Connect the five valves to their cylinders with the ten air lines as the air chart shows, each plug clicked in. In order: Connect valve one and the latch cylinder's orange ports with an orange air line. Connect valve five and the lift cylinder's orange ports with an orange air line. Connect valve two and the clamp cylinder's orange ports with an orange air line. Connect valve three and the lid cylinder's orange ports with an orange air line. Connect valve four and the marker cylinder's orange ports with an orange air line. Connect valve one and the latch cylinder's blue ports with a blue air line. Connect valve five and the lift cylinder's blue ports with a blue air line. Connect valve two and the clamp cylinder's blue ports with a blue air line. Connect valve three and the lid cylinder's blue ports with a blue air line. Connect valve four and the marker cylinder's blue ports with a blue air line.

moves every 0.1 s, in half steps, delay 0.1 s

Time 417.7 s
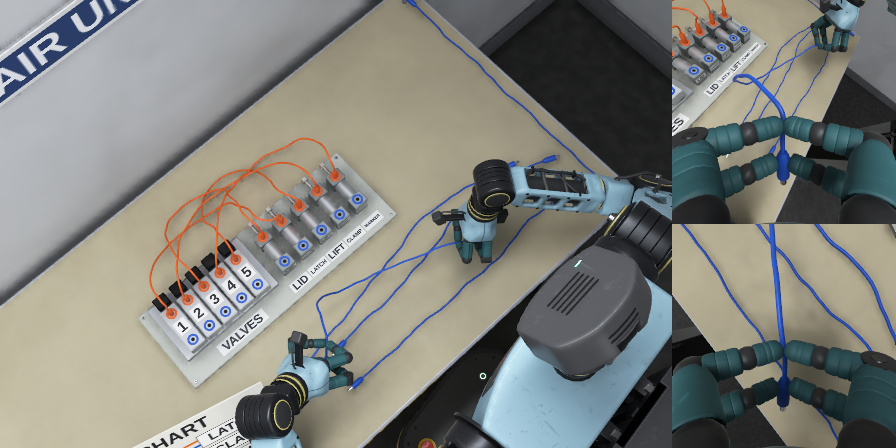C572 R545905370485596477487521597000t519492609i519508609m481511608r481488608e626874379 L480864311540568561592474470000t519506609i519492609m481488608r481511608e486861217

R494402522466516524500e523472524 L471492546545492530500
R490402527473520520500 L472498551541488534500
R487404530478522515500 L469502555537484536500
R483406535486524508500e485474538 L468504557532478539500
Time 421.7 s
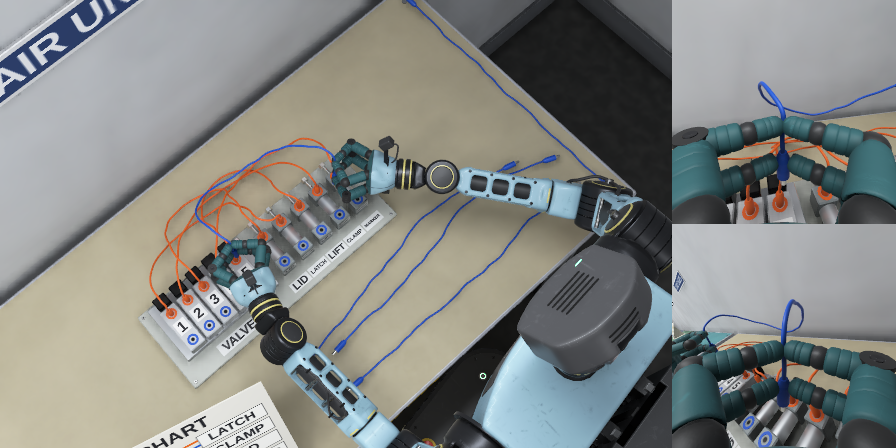C572 R477884401401500513512536592000t519493608i519507608m481511608r481488608e606879378 L430884364449503586586503551000t519506609i519492609m481488609r481511608e512886264

R471526445512540497500 L449522435508456530500e454490444
R465524447517540493500 L446520430506452527500e473492474
R461522444519538489500 L445518428508450523500e494498501
R459522445523538487500 L444518426508448514500e510502522
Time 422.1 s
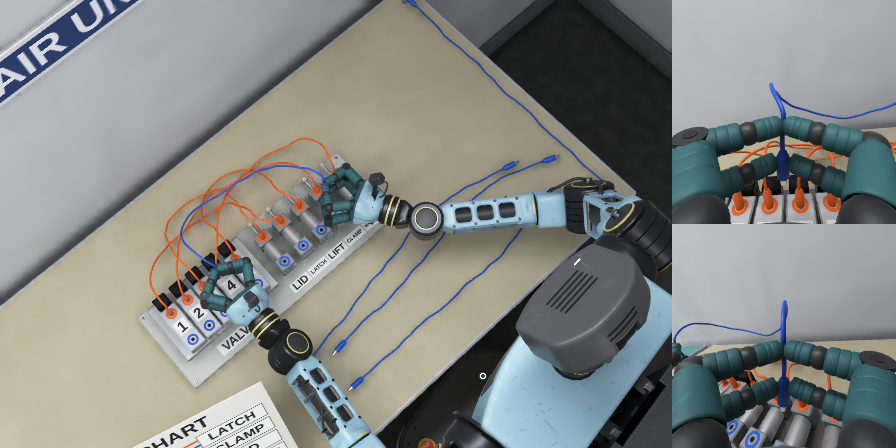C572 R471888393406498535533530590000t519493608i519507608m481511608r481488608e600878379 L421887353430489571569513571000t519506609i519492609m481488609r481511608e506885254

R457524446526538485500 L444522426508448507500e521506536
R457524449528536484500 L444526423509448495500e533506546
R460528447529534483500 L448532421508450486500e540506553
R468532449527530482500 L459540424505456476500e547506554
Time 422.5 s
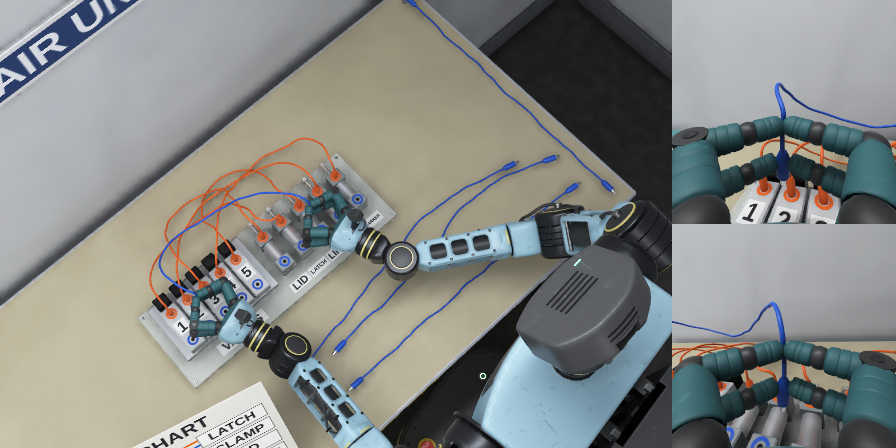C572 R464892385416499554553514584000t519493608i519507608m481511608r481488608e588882368 L411891341413484547546511588000t519506609i519493608m481488609r481511608e509885257

R477536451524526482500 L469544430504464470500e551504553
R487536461516518484500 L485544446503474473500e542502541
R497534471 L497538463502484480500
R502522483503504494500 L502526480
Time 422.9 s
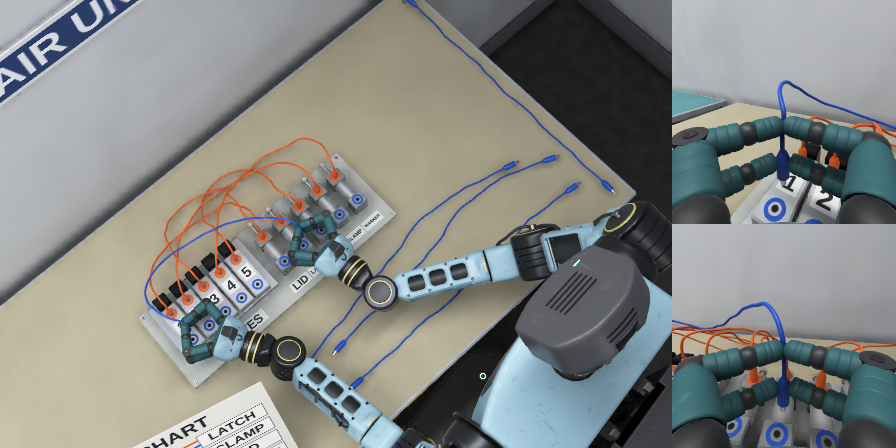C572 R460898378424499565565498576000t519493608i519507608m481511608r481488608e576881357 L406898329405497530530503595000t519506609i519493608m481488609r481511608e516886264

R504512491 L504512491500496496500
hold
hold
hold
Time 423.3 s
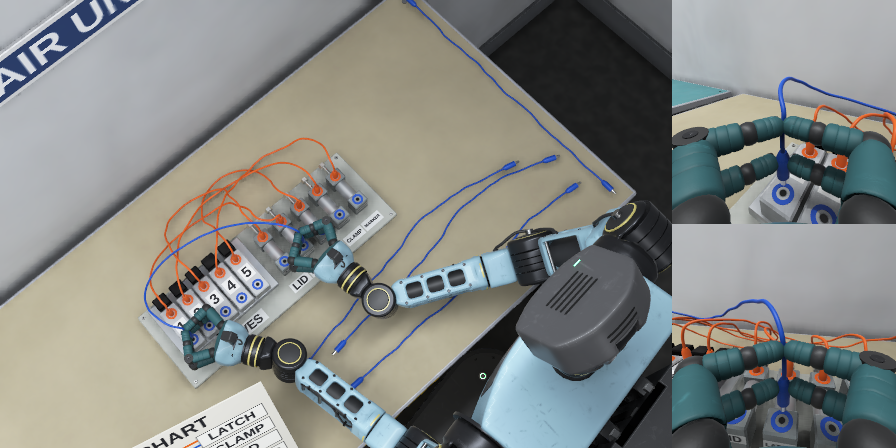C572 R460900377424500565565496576000t519493608i519507608m481511608r481488608e575881355 L406901327404500527527502596000t519506609i519493608m481488609r481511608e518886266

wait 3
L503496501
hold
hold
L503498501
L503498501
hold
hold
R503506501499498503500 L502504499499500498500
R504512500499498505500 L502512499498500497500
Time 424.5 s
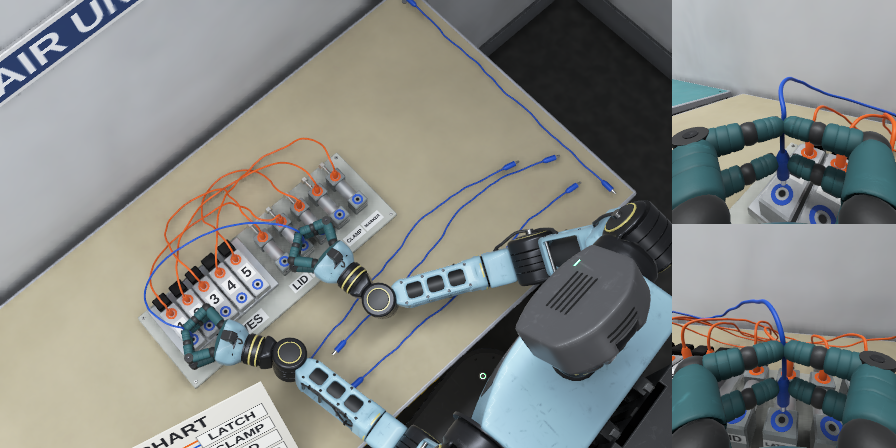C572 R461900377424500565565496576000t519493608i519507608m481511608r481488608e575881355 L406901328404500527527502596000t519506609i519493608m481488609r481511608e518886266

R504516500 L500516500
R502514499 L500516500
R502514499 L502514499
R502512499 L502514499
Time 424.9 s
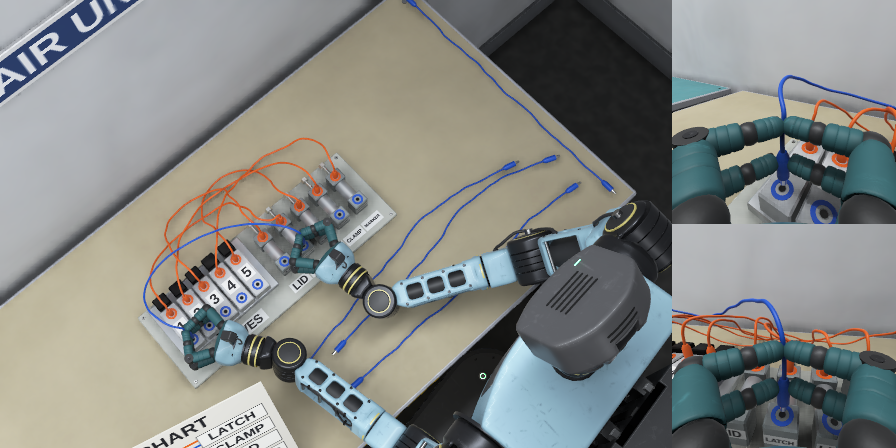C572 R461903377424499565565497576000t519493608i519507608m481511608r481488608e575881355 L406903328404501527527503596000t519506609i519493608m481488609r481511608e518886266

R503512501 L502512499
R503510501 L502512499
R503510501 L502508499
R502510499 L502508499i500504498
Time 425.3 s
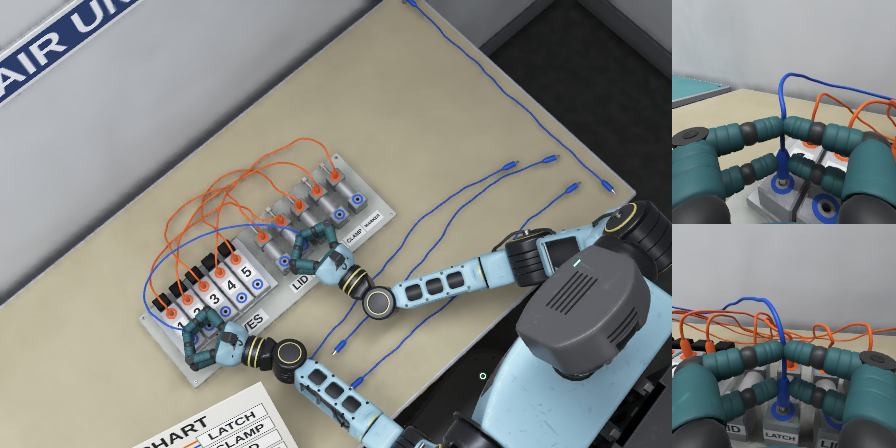C572 R461905377424499565565498576000t519493608i519507608m481511608r481488608e574880355 L406905328404501527527503596000t519506609i519493608m481488608r481511608e516886265

R500508500 Lr500498499
hold
hold
hold
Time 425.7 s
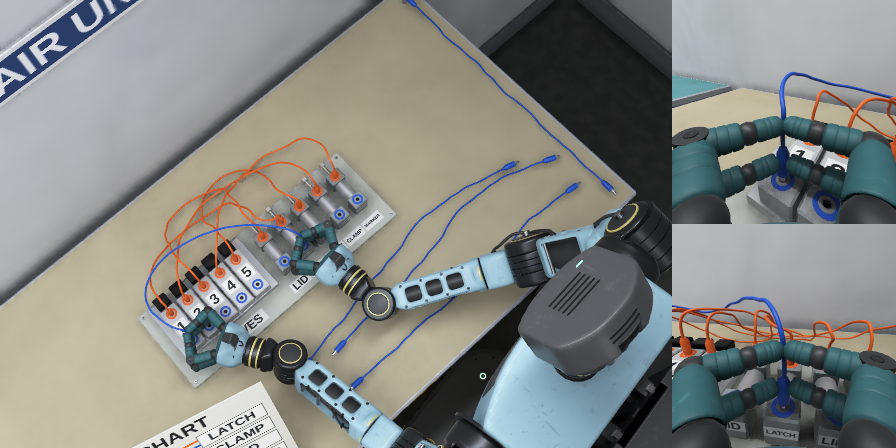C572 R461906376424499565565498576000t519493608i519507608m481511608r481488608e573880354 L406906328404501527527503596000t519506609i519493609m481489608r481510607e515886265

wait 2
L502502499
hold
L503504498
L503506498
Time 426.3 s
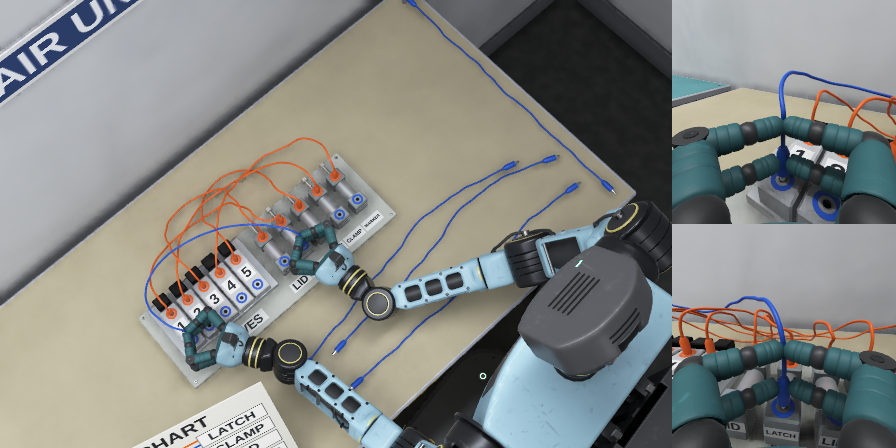C572 R460906377424499565565498576000t519493608i519507608m481511608r481488608e573880354 L406906328404501527527503596000t519506609i519493609m481489608r481510607e515886265

L502504499m500502499
L502502499t500497498i500504497m500502499r500498499
hold
Lm500501500
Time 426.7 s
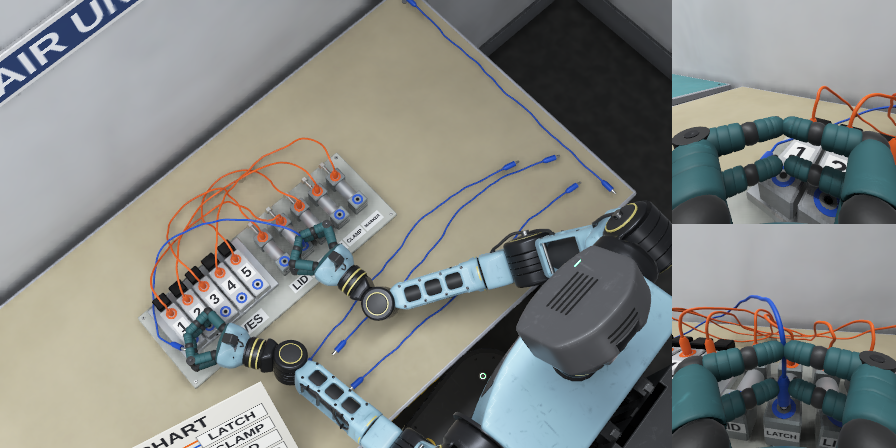C572 R460906377424499565565498576000t519493608i519507608m481511608r481488608e573880354 L406907327404501527527503596000t519505608i519493608m481492606r481508607e515886265

Li500505497r500499500
hold
Lt500498499i500502499m500498501r500502501
Lt500499499m500499501r500501501
Lm500499501r500501501
R503498501 Li500502499
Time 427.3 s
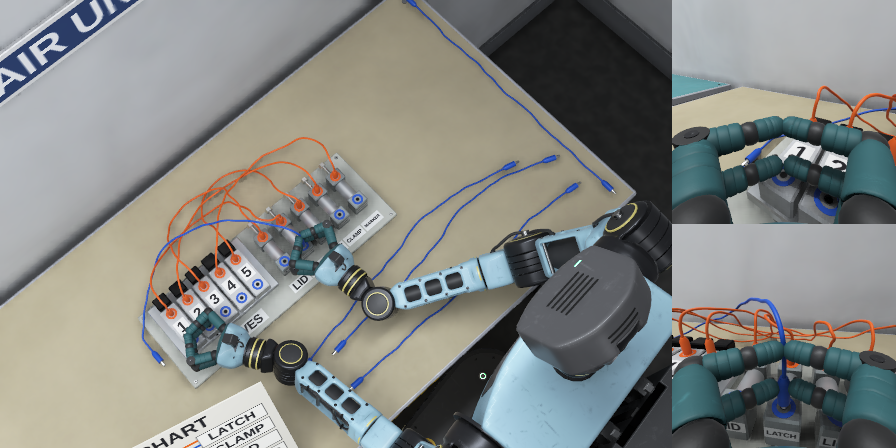C572 R460906377424499565565498576000t519493608i519507608m481511608r481488608e573880354 L406907327404501527527503596000t519506609i519493609m481491607r481508607e515886265

Lt500499499
hold
R502500499
Li500501499
hold
Rt500501499i500498498m500497498r500503498
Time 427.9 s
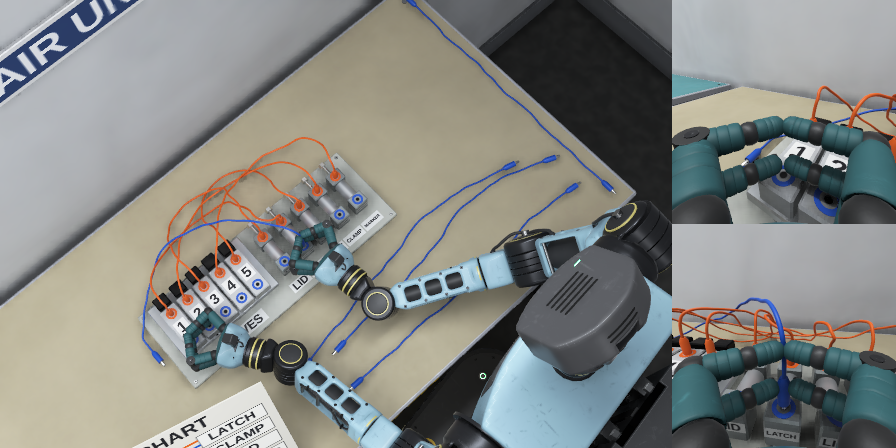C572 R460906377424499565565498576000t519493608i519507608m481511608r481488608e573880354 L406907327404501527527503596000t519506609i519493609m481491607r481508608e515886265

Rt500497500i500502500m500500499r500500499
Rt500493501i500507501m500503501r500497501
Rt500493501i500507501m500504501r500497501
Rt500494500i500506500m500504501r500497501
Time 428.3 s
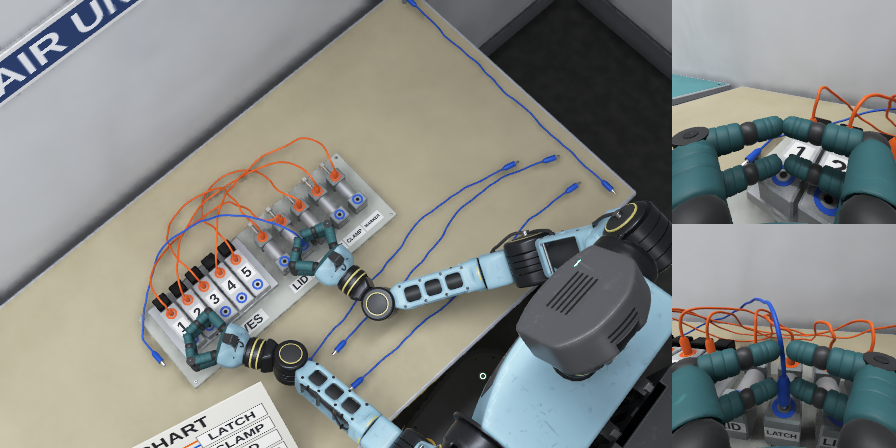C572 R460906376424499565565498576006t519488609i519511609m481513608r481487608e573880354 L406908327404501527527503596000t519506609i519493609m481491607r481508608e515886265

R502498499t500498500i500503500m500502501
Rm500501500r500499500
hold
R503498501499500498500
R501498502495500496500
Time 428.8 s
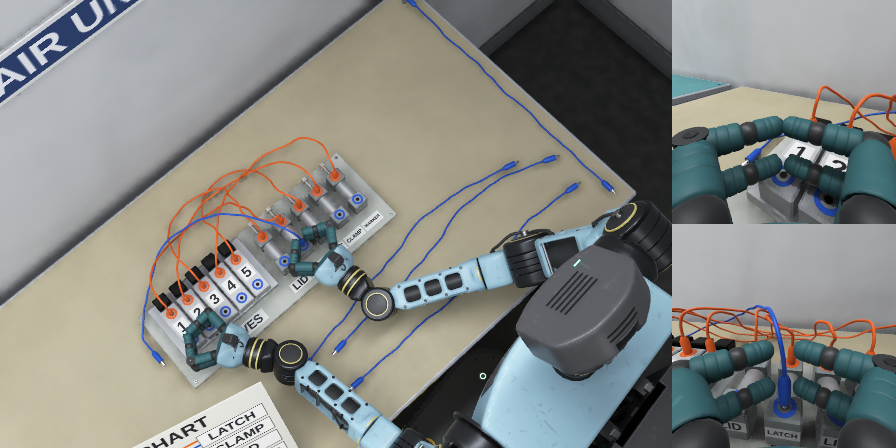C572 R460906376424499565565498576014t519485609i519515609m481515609r481485609e573880354 L406908327404501527527503596000t519506609i519493609m481491607r481508608e515886265

R499500503490500490500
R498500504484500484500
R499500505478500478500
R497500506474500476500 Lt500499499
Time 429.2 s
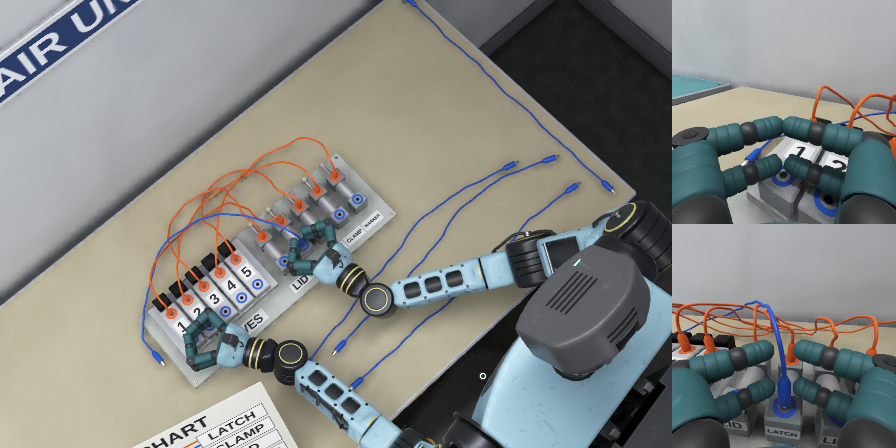C572 R460906377424508565565498576014t519485609i519515609m481515609r481485609e574881354 L406908327404501527527503596000t519506609i519493609m481491607r481508608e515886265

R498500504474500476500
R498498504475500477500
R498500501483500482500
hold
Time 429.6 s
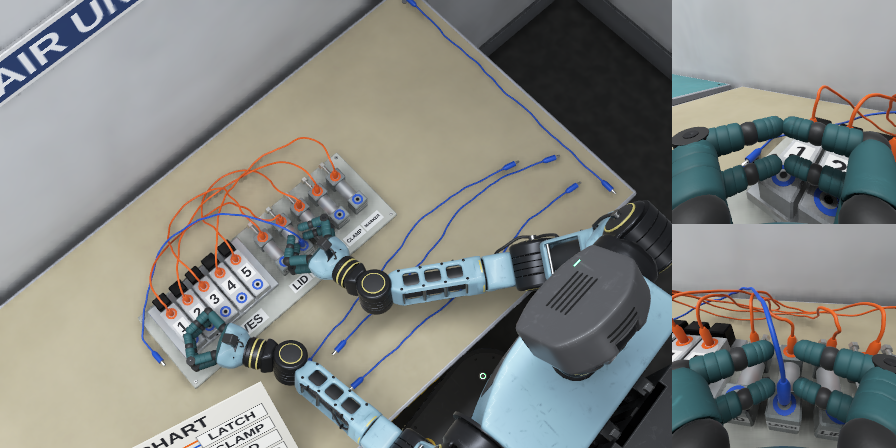C572 R459907378427527562565500576014t519485609i519515609m481515609r481485609e575881352 L406908327404501527527503596000t519506608i519493609m481491607r481508608e515886265

hold
hold
R503498501
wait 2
R503500501
R502500503
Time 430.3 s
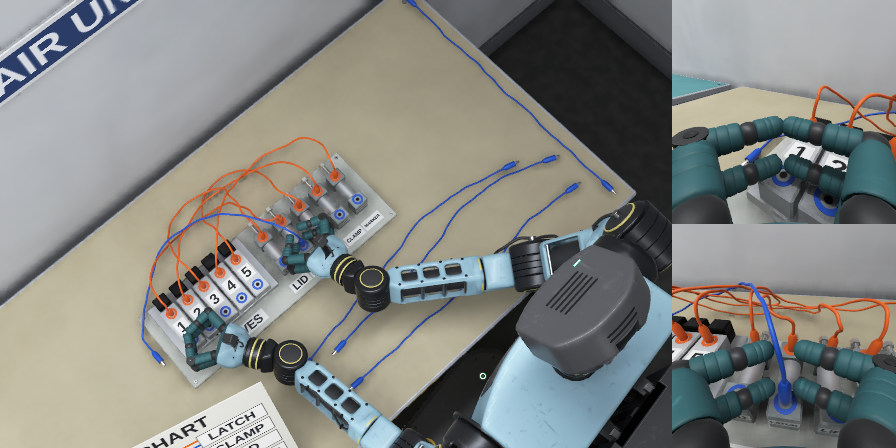C572 R459907378427531562565500576014t519485609i519515609m481515609r481485609e574881351 L406908327404501527527503596000t519506608i519493609m481491607r481508608e515886265

hold
hold
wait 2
Rt500505500i500495500m500495500r500505500
hold
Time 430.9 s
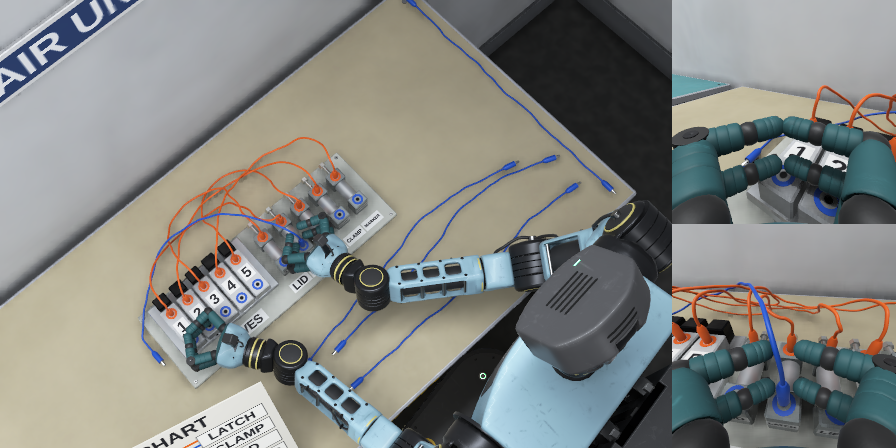C572 R459907378427531562565500576014t519485609i519515609m481515609r481485609e574881352 L406908327404501527527503596000t519506608i519493609m481491607r481508608e515886265

Rt500505500i500495500m500495500r500505500
Rt500505500i500495500m500500499r500499500
Rt500505500i500495500m500501500
Rt500505500i500495500
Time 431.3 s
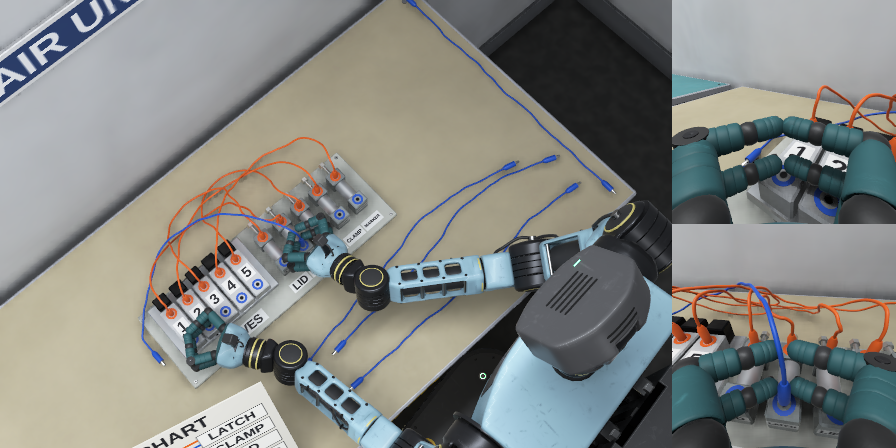C572 R459907378427531562565500576002t519491609i519510609m481512610r481487610e574881352 L406908327404501527527503596000t519506608i519493609m481491607r481508608e515886265

Rt500505500i500495500
Rt500505500i500495500
Rt500505499i500494499
R502498499t500502498i500497498m500499499r500501500
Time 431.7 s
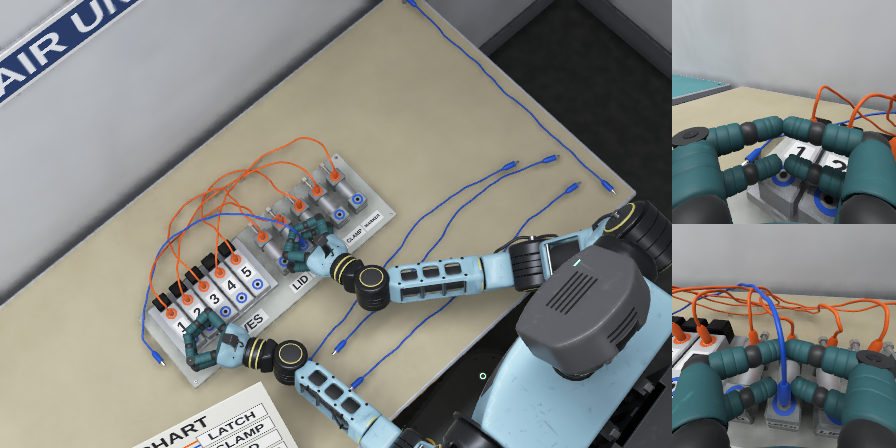C572 R459907378427531562565500576000t519495611i519507611m481513610r481486609e574881352 L406908327404501527527503596000t519506608i519493609m481491607r481508608e515886265

R502496499t500507493i500489491m500490494r500509494
R502492499t500512488i500482483m500483487r500517487
R502488499t500515485i500479477m500480482r500520482
R502482499i500479478r500518483
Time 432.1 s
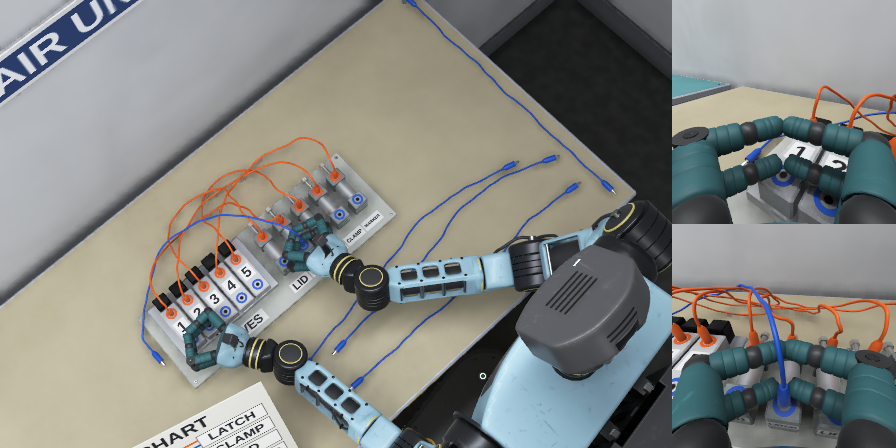C572 R458907378427531562565500576000t519496609i519506610m481510608r481489608e574881352 L406908327404501527527503596000t519506608i519493609m481491607r481508608e515886265

R503478501t500514488r500518484
R501472502m500482484
R501470502
R501468502e496498509
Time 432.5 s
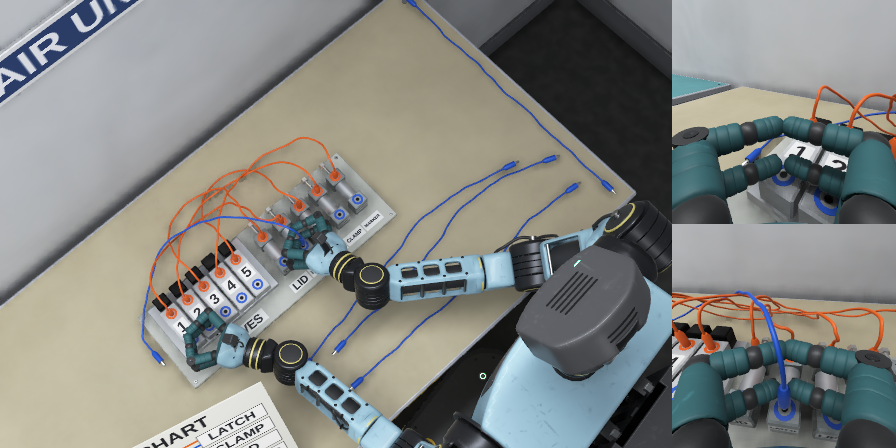C572 R458903378427531561565500576000t519497609i519506610m481510608r481490607e575881352 L406908327404501527527503596000t519506608i519493609m481491607r481508608e515886265

R501472502
hold
hold
hold
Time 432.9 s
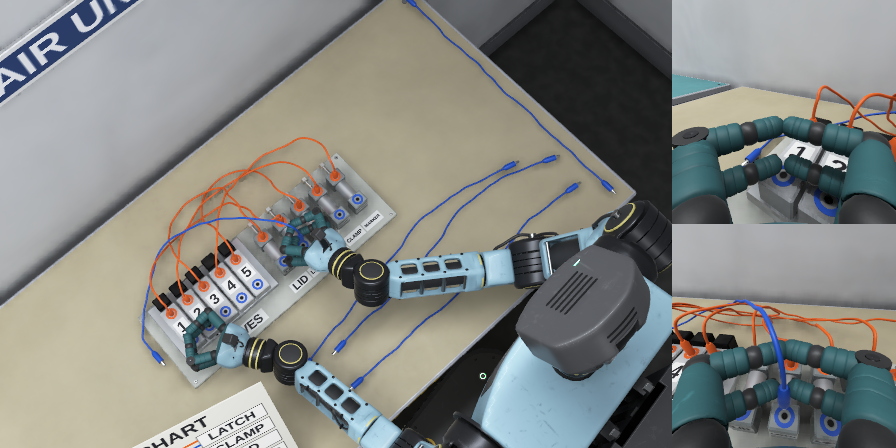C572 R458900379427531562565500576000t519497609i519506610m481510608r481490607e574881353 L406908327404501527527503596000t519506608i519493609m481491607r481508608e515886265

R502498499
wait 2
Lt500500499i500501499
R502498499499500503500t500511490i500482483m500485487r500515488 L504496500t500502500i500499499m500498500r500502500
R500496500500500504500t500510492i500484486m500487490r500512491 L510494497500502500500t500509501i500492500m500493501r500507501
R497492502502498508500t500509493i500486488m500489492r500511492 L520490495t500514501i500485501m500488502r500513502
R493486504504496514500t500508494i500487489m500490493r500510493 L530486492501506497500t500516500i500485501m500488501r500513501
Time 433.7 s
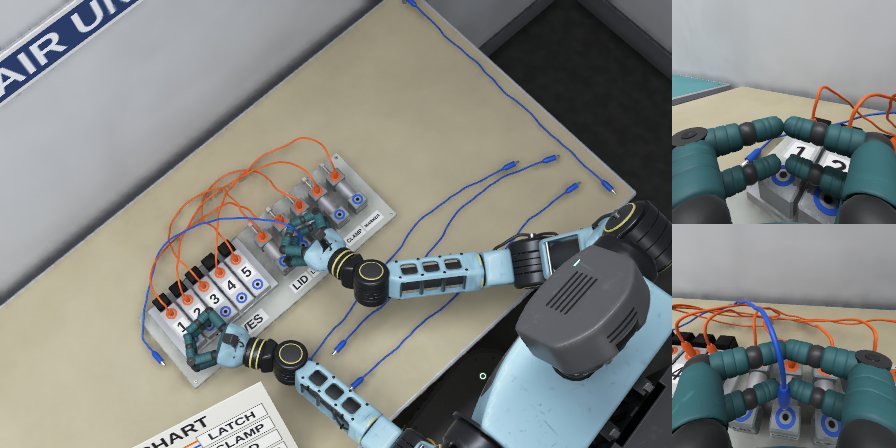C572 R458899379427530562565501576000t519497609i519506610m481510608r481490608e574881353 L406907327404501527528503596002t519509609i519491608m481489608r481510608e516886264

R489480504506492522500t500508494i500488490m500491493r500509494 L543482491501508497500
R486476504505488529500t500507495i500488491m500491494r500508495 L552480491502510496500t500505500
R482472501506482534500i500489491m500492494 L558478492501510497500r500502500
R481472499505476536500r500507495 L560478491501510497500
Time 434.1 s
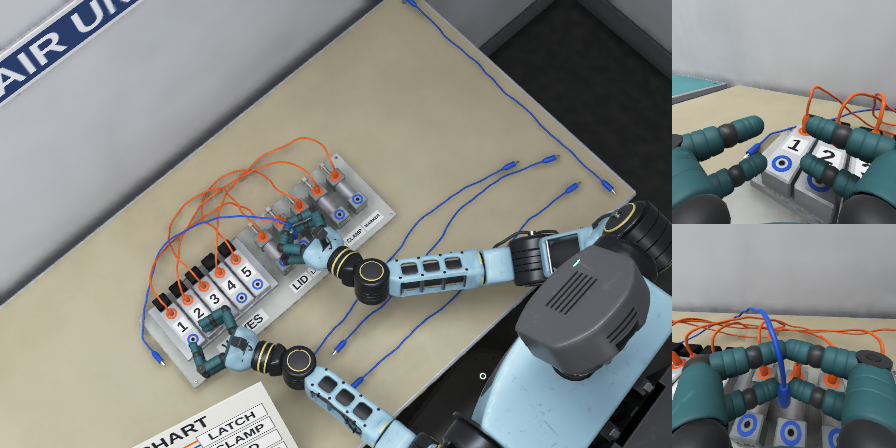C572 R456897379423523560563504578000t519496609i519506610m481510608r481489608e575881354 L411906326405503531531502595030t519524609i519477609m481478609r481522609e523887263

R478472494502470536500m500492495 L559480494502508499500t500499500i500501500
R479472491501464534500i500489492 L556482493502508499500e552498486
R479472487499460531500m500493495 L546484496502506499500e537498481
R479470484499458526500 L536488498e523498480
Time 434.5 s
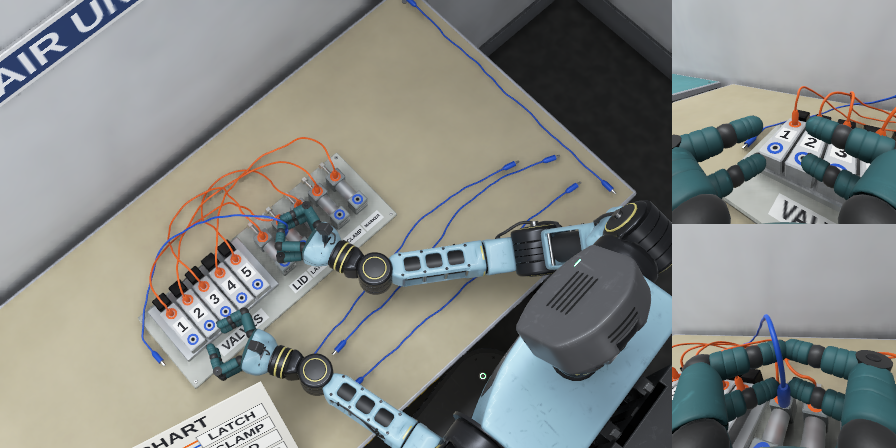C572 R452892378412503548548515587000t519496609i519506610m481511608r481489608e576880359 L421902325407505536536501593031t519524609i519477609m481477609r481523609e535887261

R479468480498456520500t500506495r500507495 L522492499
R479462475497452515500 L512496497500502500500
R480454470497450511500i500490492
R479444464498450508500
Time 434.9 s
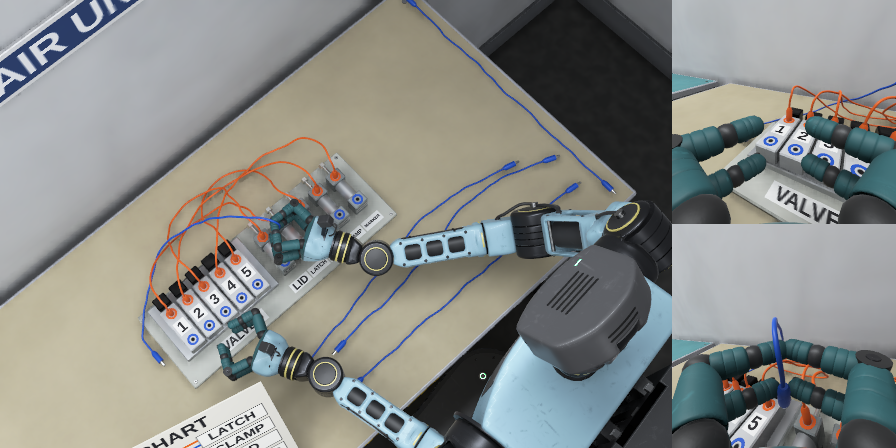C572 R447886375404491525523521595000t519496610i519506611m481511609r481489608e576877368 L426901325408505538538500593030t519523609i519477609m481477609r481523609e538887259

R479432459500450504500
R479422455504450500500
R479414452509452495500
R481406451513454490500
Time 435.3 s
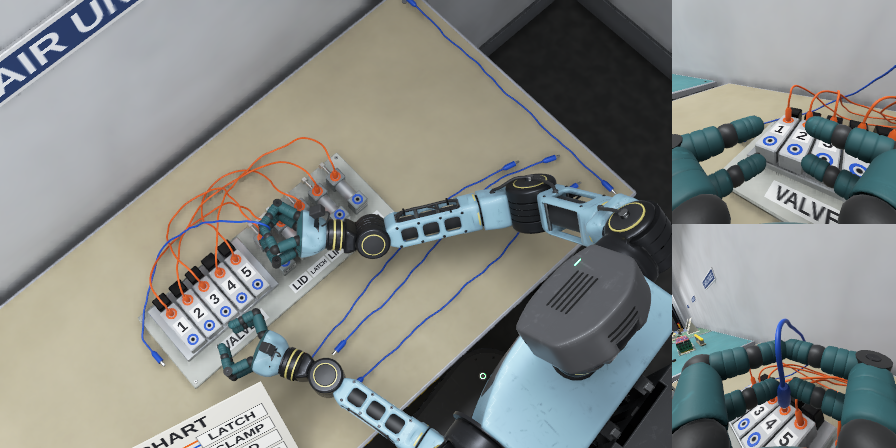C572 R443876368401488498495521598000t519496609i519506611m481511609r481489608e573869379 L426901325408505539539500592030t519523609i519477609m481477609r481523609e538887259

R482400457520458486500
R483396466528466481500
R481394479536474479500
R482392485541482479500
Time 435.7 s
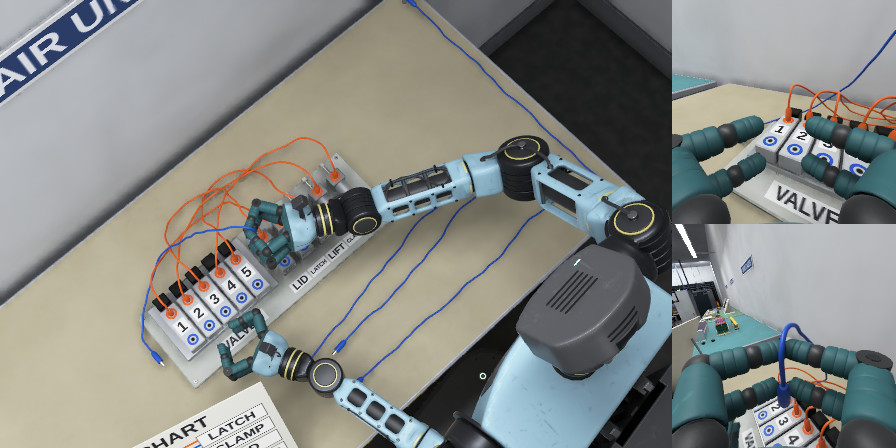C572 R440862361403496474474513596000t519496609i519506611m481511609r481489608e567854391 L426901325408505538539500592030t519523609i519477609m481477609r481523609e538887259

R480390486540490477500
R481390479534498476500
R482390464526504473500
R482392453517512474500 L502500499
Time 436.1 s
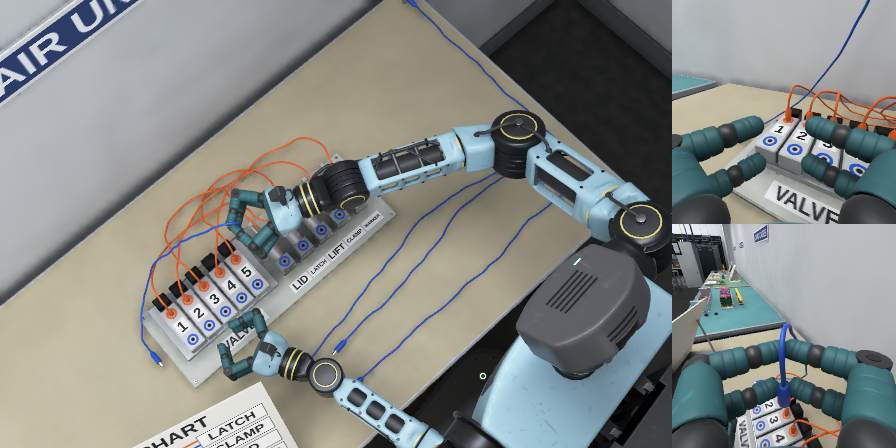C572 R436847359406512468467498594000t519496609i519506611m481511609r481489608e562841394 L426901325408505538539500592030t519523609i519477609m481477609r481523609e538887259

R486396448508518477500
R489402449500524479500e449440463
R495412455495528484500e455448461
R500426463491526489500e465456467
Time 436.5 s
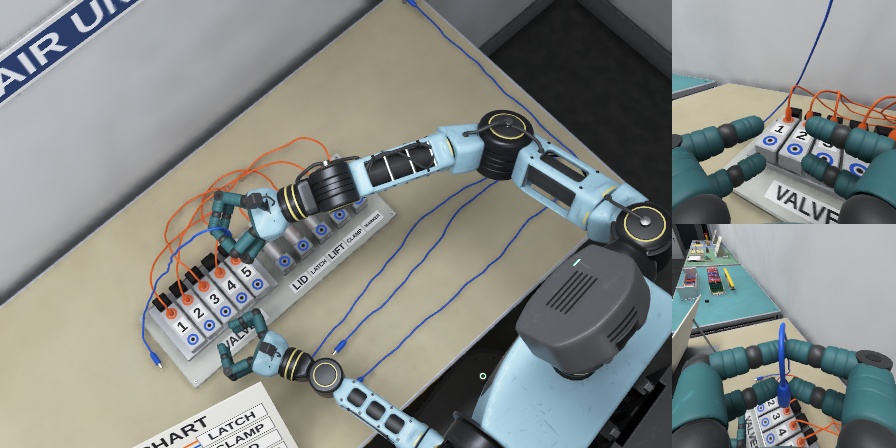C572 R433828351407530477474494596000t519496609i519506611m481511609r481489608e553831389 L426901325408505538539500592030t519523609i519477609m481477609r481523609e538887259

R503442473492522493500e472466472
R503460482494516497500
R503476489
hold
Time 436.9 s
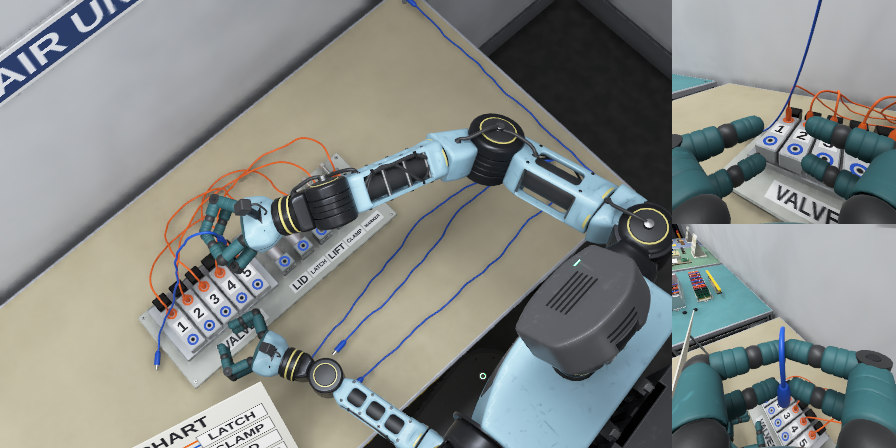C572 R432818346407534487486500599000t519496609i519506611m481511609r481489608e548825385 L426901325408505538539500592030t519523609i519477609m481477609r481523609e538887259

R503494498500502500500
hold
hold
hold
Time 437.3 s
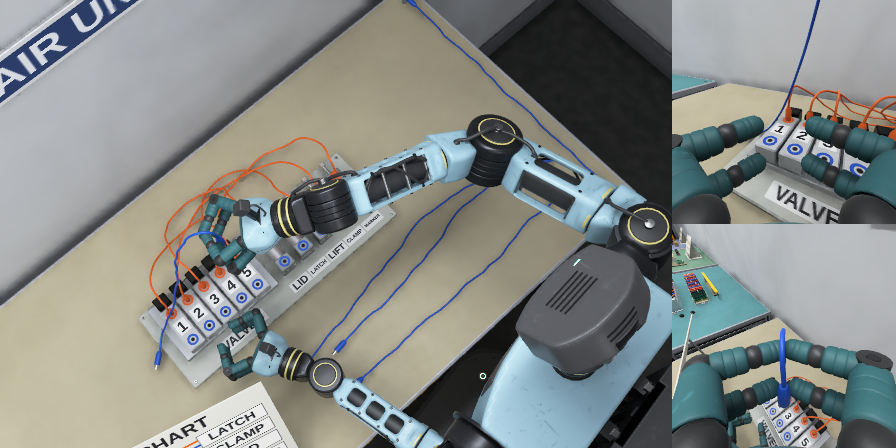C572 R432817346407534489489500599000t519496609i519506611m481511609r481489608e548824384 L426901325408505539539500592030t519523609i519477609m481477609r481523609e538887259

hold
hold
hold
hold
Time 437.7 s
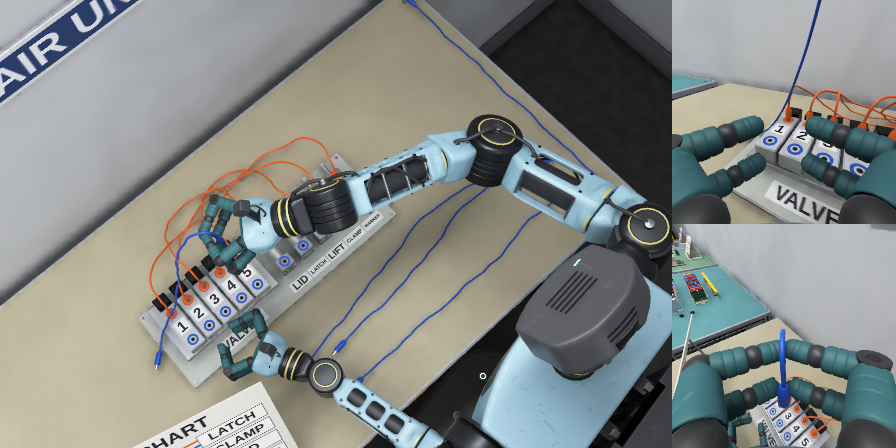C572 R432817345407534489489500599000t519496609i519506611m481511609r481489608e548824384 L426901325408505539539500592030t519523609i519477609m481477609r481523609e538887259

hold
R503494498
R503488498
R505476497
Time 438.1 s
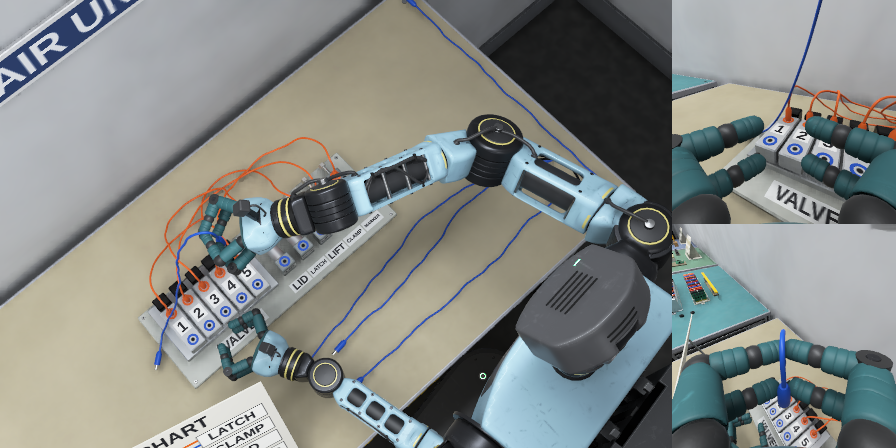C572 R432817345407534489489500599000t519496609i519506611m481511609r481489608e548824384 L426901325408505539539500592030t519523609i519477609m481477609r481523609e538887259

R504466495
R504456495
R504452495
R504448495
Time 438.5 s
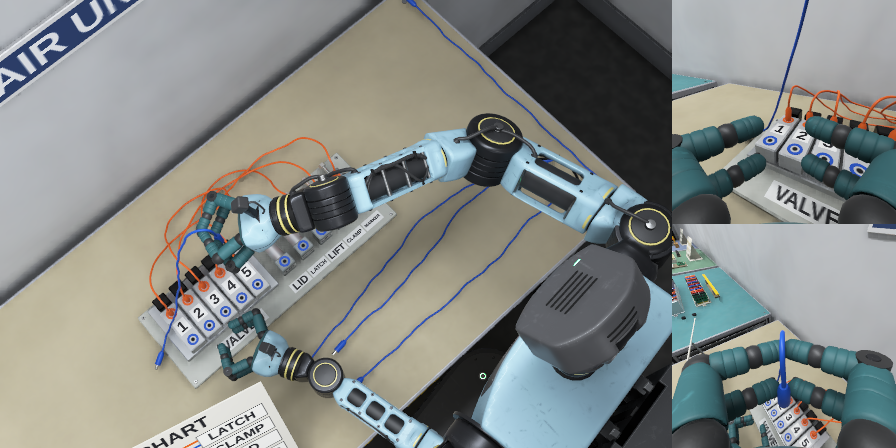C572 R432812345407534489489500599000t519496609i519506611m481511609r481489608e547822383 L426901325408505538539500592030t519523609i519477609m481477609r481523609e538887259

R504446495
R503446494
R504446495e497464490
R504446495
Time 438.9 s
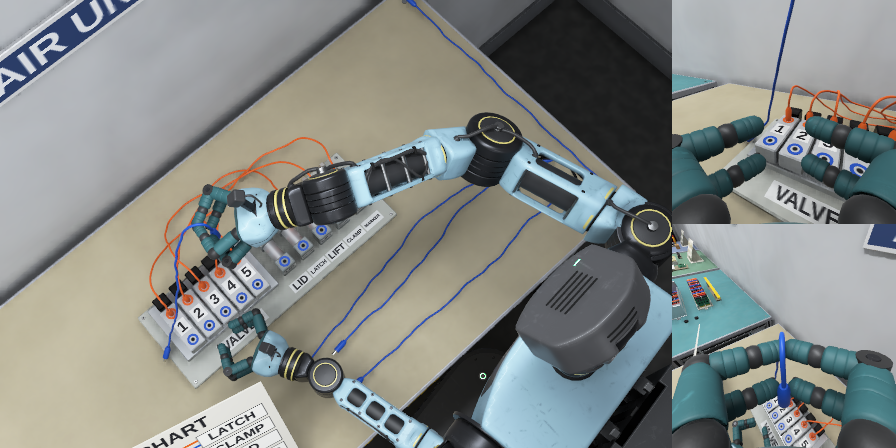C572 R432803344407534489489500599000t519496609i519506611m481511609r481489608e546817381 L426901325408505538539500592030t519523609i519477609m481477609r481523609e538887259

R504450495
R504454495
R504462495
R504468495
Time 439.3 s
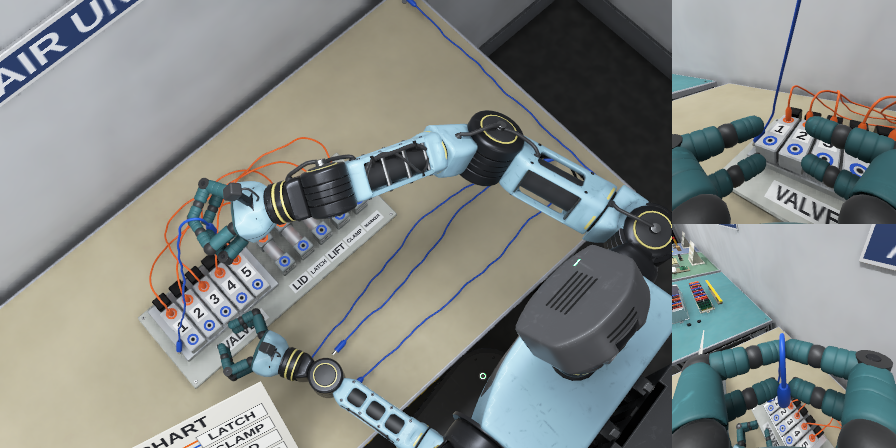C572 R432795344407534489489500599000t519496609i519506611m481511609r481489608e545812379 L426901325408505539539500592030t519523609i519477609m481477609r481523609e538887259

R503470498
R503472498
R503476498
R503480498
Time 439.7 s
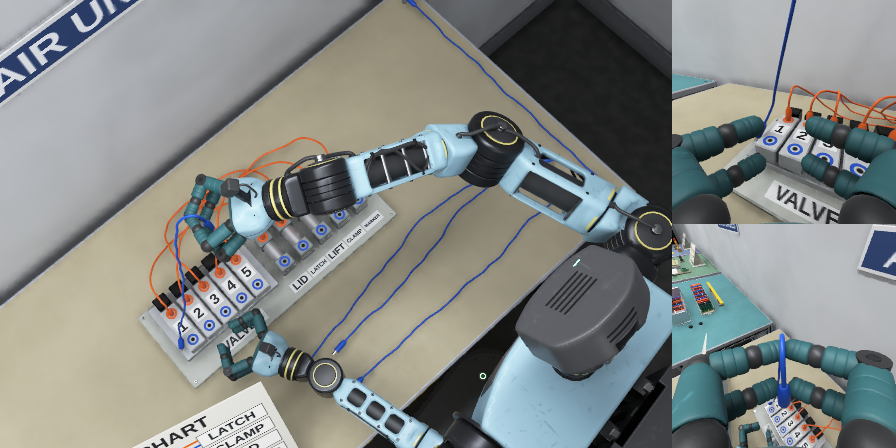C572 R432790343407534489489500599000t519496609i519506611m481511609r481489608e545809378 L426901325408505538539500592030t519523609i519477609m481477609r481523609e538887259

hold
R504490500
hold
hold
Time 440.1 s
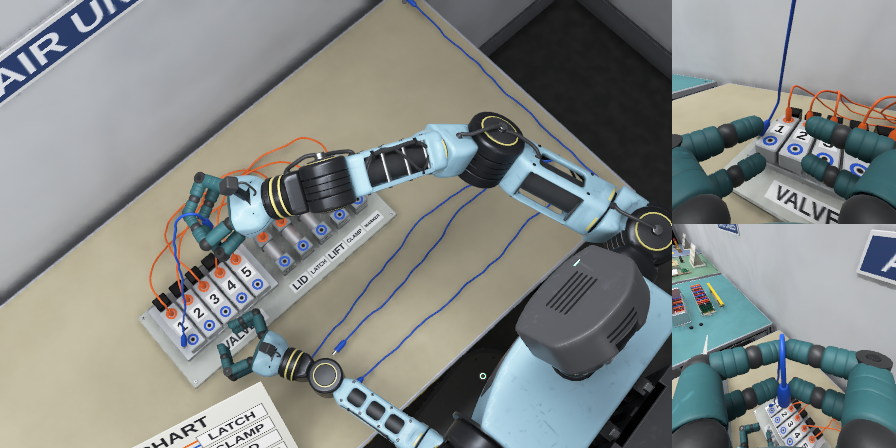C572 R432788343407534489489500599000t519496609i519506611m481511609r481489608e544807377 L426901325408505539539500592030t519523609i519477609m481477609r481523609e538887259

hold
hold
R499496498
R496492498
